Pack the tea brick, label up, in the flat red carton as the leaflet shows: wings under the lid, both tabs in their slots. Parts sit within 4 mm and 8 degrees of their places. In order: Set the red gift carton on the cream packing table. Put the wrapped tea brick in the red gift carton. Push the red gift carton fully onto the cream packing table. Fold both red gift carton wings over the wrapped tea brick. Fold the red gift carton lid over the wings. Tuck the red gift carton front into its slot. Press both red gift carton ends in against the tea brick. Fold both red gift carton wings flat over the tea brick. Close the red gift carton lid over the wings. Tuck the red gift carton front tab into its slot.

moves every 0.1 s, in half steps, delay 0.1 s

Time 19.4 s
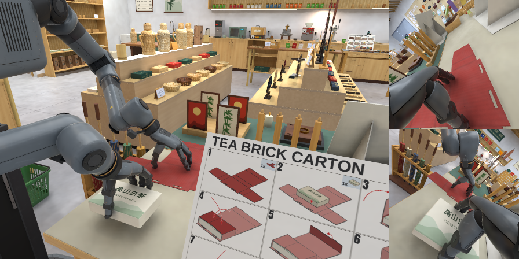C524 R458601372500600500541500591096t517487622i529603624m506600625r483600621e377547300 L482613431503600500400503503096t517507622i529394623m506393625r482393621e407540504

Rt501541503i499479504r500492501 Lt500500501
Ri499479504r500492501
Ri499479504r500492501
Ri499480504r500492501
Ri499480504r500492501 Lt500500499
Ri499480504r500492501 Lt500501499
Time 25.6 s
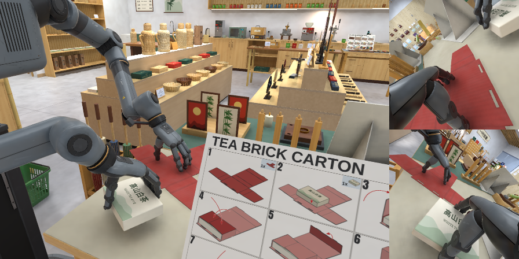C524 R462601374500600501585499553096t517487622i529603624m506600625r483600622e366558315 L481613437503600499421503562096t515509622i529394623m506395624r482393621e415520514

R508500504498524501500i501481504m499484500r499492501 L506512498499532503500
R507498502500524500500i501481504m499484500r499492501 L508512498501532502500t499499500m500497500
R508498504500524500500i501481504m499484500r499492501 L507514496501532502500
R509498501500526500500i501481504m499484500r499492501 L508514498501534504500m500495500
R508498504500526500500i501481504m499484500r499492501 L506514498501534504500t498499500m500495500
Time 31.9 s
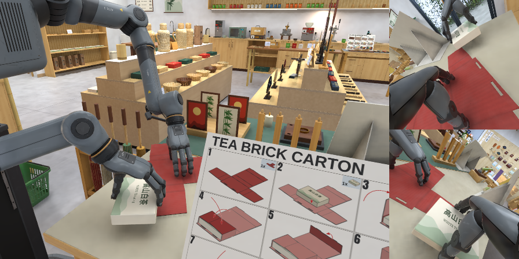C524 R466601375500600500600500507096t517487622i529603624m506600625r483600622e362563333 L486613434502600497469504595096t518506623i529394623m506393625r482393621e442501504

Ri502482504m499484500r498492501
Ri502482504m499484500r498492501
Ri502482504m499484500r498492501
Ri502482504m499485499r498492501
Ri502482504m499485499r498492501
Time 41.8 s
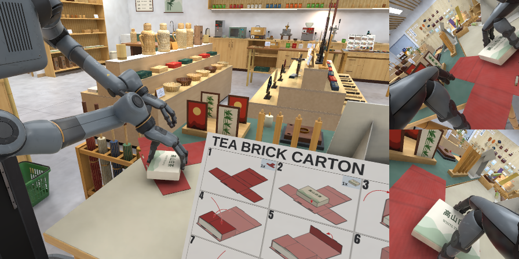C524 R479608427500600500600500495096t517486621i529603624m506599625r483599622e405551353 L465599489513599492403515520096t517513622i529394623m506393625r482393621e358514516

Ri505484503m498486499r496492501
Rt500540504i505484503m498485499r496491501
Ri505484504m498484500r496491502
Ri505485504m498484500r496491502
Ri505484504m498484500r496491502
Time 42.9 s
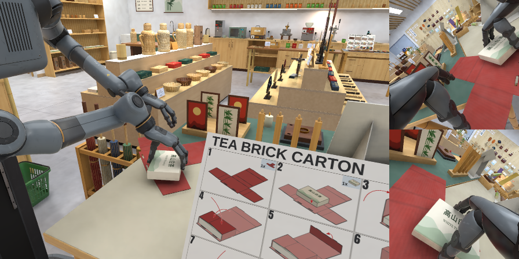C524 R479608427500600500600500495096t517487622i529604624m506600625r483600622e405551353 L465599489513599492403515520096t517513622i529394623m506393625r482393621e358514516

Ri505483504m498485500r496492501
Ri505483504m498485499r496492501
Ri505483504m498485499r496492501
Ri505483504m498485499r496492501
Ri505483504m498485500r496492501
Ri505483504m498485500r496492501
Ri505483504m498485500r496492501
R498496501i505483504m498485500r496492501
R492492515502492499500i505483504m498485499r496492501e511494494
R483488533503482501500i505483504m498485499r496492501e524486488
R479486546504472501500i505483504m498485500r496492501e534478487
R475488554504468501500i505483504m498485500r496492501e541472489
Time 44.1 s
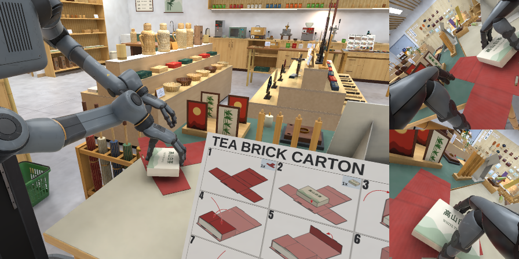C524 R476606434500600502600500507096t517487622i529603624m506600625r483600622e409549351 L465599489513599492403515520096t517513622i529394623m506393625r482393621e358514516

R473496555504466501500i505483504m498485500r496492501e542466495
R473502555504466501500i505483503m498485499r496492501e540464500
R476504545504472499500i505483503m498485499r496492501e535466504
R481504533504480501500i505483504m498485500r496492501e529472506
R491500518503488501500i505484504m498485500r496492501e516482503
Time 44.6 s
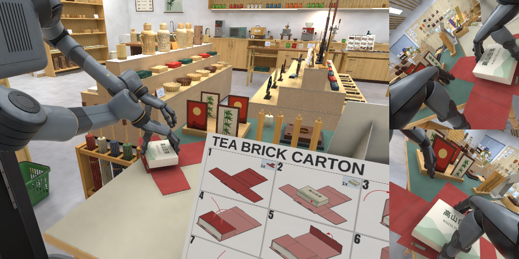C524 R470607447499600505594499534096t517486621i529603624m506599625r483600622e419540352 L465599489513599492403515520096t517513622i529394623m506393625r482393621e358514516

Ri505484503m498485499r496492501e506494500
Ri505484503m498485499r496492501
Ri505484503m498485499r496492501
Ri505484503m498486499r496492501
Ri505484503m498486499r496492501
Ri505484503m498486499r496492501
Ri505484503m498486499r496492501
Ri506484503m498486499r496492501
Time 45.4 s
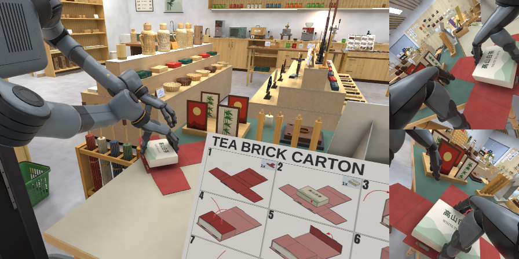C524 R470607448499600506593499536096t517486621i529603624m506599625r483600622e420539352 L465599489513599492403515520096t517513622i529394623m506393625r482393621e358514516

Ri506484503m498486499r496492501
Ri506484503m498486499r496492501
Ri506484504m498486500r496492501
Ri506484504m498486500r496492501
Ri506484503m498485499r496492501
Ri506484503m498485499r496492501
Ri506484503m498485499r496492501
Ri506484503m498486499r496492501
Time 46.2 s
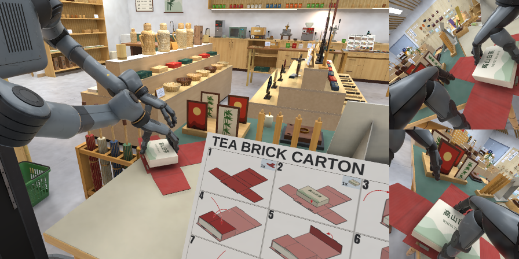C524 R470607448499600506593499536096t517486621i529603624m506599625r483600622e420539352 L465599489513599492403515520096t517513622i529394623m506393625r482393621e358514516

R498502501t502540504i506484503m498486499r496492501
R501508502i506484503m498486499r496492501e506492505
R501512502i506484504m498486500r496492501e508488506
R501512502i506484504m498486500r496492501e508490506
R498510501i506484503m498485499r496492501e506494505
Ri506484503m498485499r496492501
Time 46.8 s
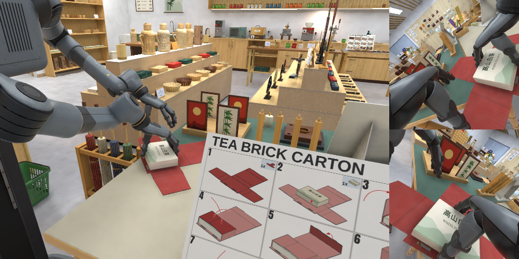C524 R470610449499600506593499536096t517487622i529603624m506600625r483600622e421538354 L465599489513599492403515520096t517513622i529394623m506393625r482393621e358514516

R499500498500498500500i506484503m498485499r496492501
Ri506483504m498485500r496492501
Ri506483504m498485500r496492501
Ri506483504m498485500r496492501
Ri506483504m498485500r496492501
Rt501540504i506483504m498485500r496492501
Ri506484504m498485500r496492501
Ri506484503m498485499r496492501
Ri506484503m498485499r496492501
Rt500540504i506484503m498485499r496492501
Ri506483504m498485500r496492501
Ri506483504m498485500r496492501
Ri506483504m498485500r496492501
Ri506484504m498485500r496492501
Ri506484503m498485499r496492501
Ri506484503m498485499r496492501
Ri506484503m498485499r496492501
Ri506483504m498485500r496492501
Ri506483504m498485500r496492501
Ri506483504m498485500r496492501
Ri506484504m498485500r496492501
Ri506484503m498485499r496492501
Ri506484503m498485499r496492501
Ri506484503m498485499r496492501
Ri506483504m498485500r496492501
Ri506483504m498485500r496492501 Lt501499500i500499500
Ri506483504m498485500r496492501 Lt524485503i501493497m500495499r500499500
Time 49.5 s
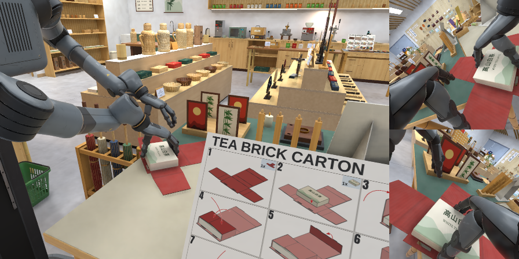C524 R470610449500600506593498537096t517486622i529604624m506599625r483600622e421537353 L465599489513599492403515520096t517512622i529394623m506393625r482393621e358514516

Ri506483504m498485500r496492501 Lt552456495i502478487m500484496r499490496
Ri506483504m498485500r496492501 Lt557427476i504469479m500466486r498480491
Ri506483503m498485499r496492501 Lt529413457i503472478m500467484r498476487
Ri506484503m498485499r496492501 Lt490425457i502484486m500477485r497476483
Ri506483503m498485499r496492501 Lm500489491r498484487
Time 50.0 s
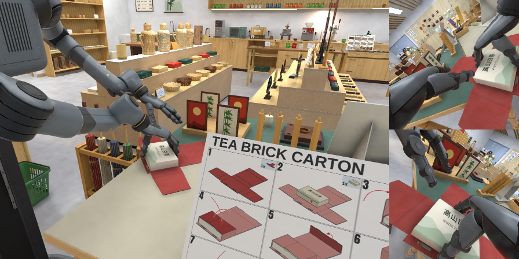C524 R470610449500600506593498537096t517486622i529604624m506599625r483600622e421537353 L465599489513599492403515520041t578415583i533361602m506355608r479366607e358514516

Ri506483504m498486500r496492501 Lt487486493i500497496m500494495r499495495
Ri506483504m498486500r496492501 Lt495500504i500504503m500509508r500504503
Rt500539504i506483504m498485500r496492501 Lt494509512i499511510m500559522r504539520
Ri506483504m498485500r496492501 Lt486515516i498521515m500601495r508586505
Ri506483503m498485499r496492501 Lt477519514i498519512m500590452r508594462
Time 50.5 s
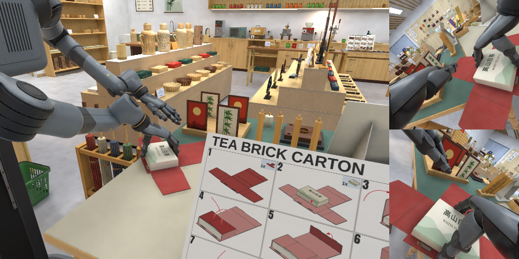C524 R470610449500600506593498537096t517486621i529604624m506599625r483600622e421537353 L465599489513599492403515520000t557408587i531375613m506414624r483405621e358514516

Ri506483503m498485499r496492501 Lt480514508i498515507m500546442r504557442
Ri507483503m498485499r496492501 Lt487505500i499506502r501516458
Ri507483504m498486500r496492501 Lt494504501i500501499
Ri507483504m498486500r496492501 Lt498501498i500498498m500500496r500500494
R500502500t499526505i503489503m499491500r498495501 Li500497498r500499495
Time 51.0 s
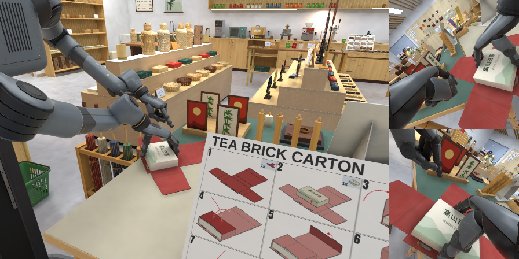C524 R470610449500600506593498537096t517486621i529604624m506599625r483600622e421537353 L465599489513599492403515520000t536422594i529393623m506460566r487463563e358514516

Rt500506502i501498501m500498500r499499500 Lt499501500i500497498
Rt500499500i500501500m500501500r500501500 Li500497498
Rt500500499i500502499m500502500r500502500 Li500496498
Rt500499499i500503499m500502500r500502500
Rt500498498i500503498m500502500r500502500
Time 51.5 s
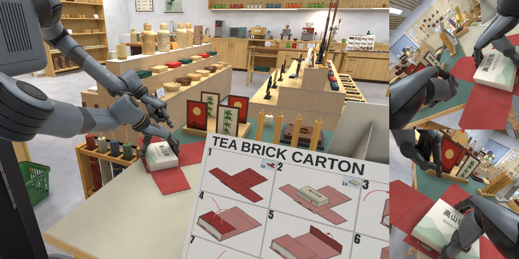C524 R470610449500600506593498537096t517484620i529605624m506601625r483601622e421538353 L465599489513599492403515520000t535423594i529394623m506460565r487462559e358514516

Rt500494496i501508495m500510497r499510497
Rt500493497i501513493m500513495r499512495
Rt500496498i501509494m500511495r499510495
Ri500504498
R500492500i500499501r500502499
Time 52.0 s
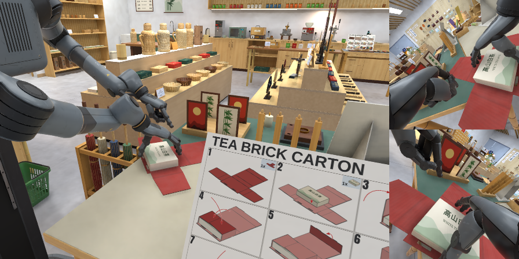C524 R470611449499600506593499537096t517478617i530616617m506615620r481614616e421537354 L465599489513599492403515520000t535423594i529394623m506460565r487462559e358514516

R499470498
R501450489i500499500r500501500e524476476 L501500497
R502446466501498496500e529470451 L510502491501500497500
R503456442500496494500 L517506482
R502476428500494494500 L523508474503502497500
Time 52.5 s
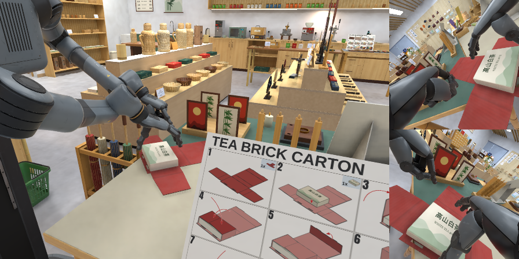C524 R470600444502600506593496538096t517478617i530615618m506616620r481616616e425533347 L466600488514599492403516520000t535423594i529394623m506460565r487462559e358515516

R503492417500492494500 L525510471503502495500
R504502413500492492500e492488414 L527510473503500495500
R503506415501492491500e489486418 L526512475503500495500
R503510417501492491500 L523514474503500495500
R503514417500492492500 L521518474503500495500
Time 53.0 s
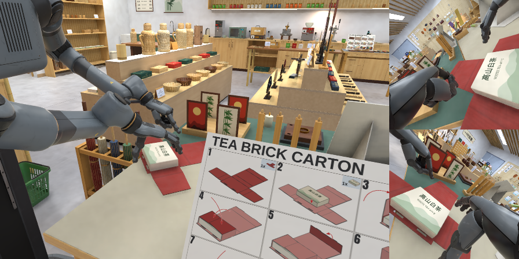C524 R472599419510599507588488545096t517478617i530615618m506616620r481616616e423530320 L474603480519598495404519522000t535423594i529394623m506460565r487462559e362529510

R504522419500492492500 L516524478501502496500
R504532434500494494500 L512528484500502494500
R501542464e479510481 L507526489
R500540487e488514502 L504520492499500496500
R499522498500500500500e495510504
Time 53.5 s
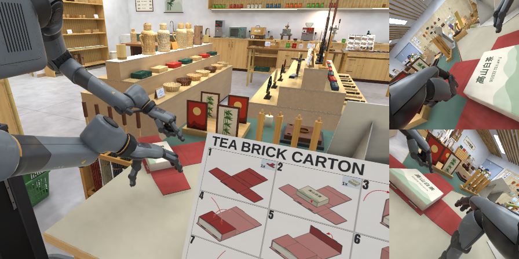C524 R472608405514599508586484549096t517478617i530615618m506616620r481616616e416532310 L477610475523597495405523522000t535423594i529394623m506460565r487462559e363537504

R500506500
L498500501
hold
hold
hold
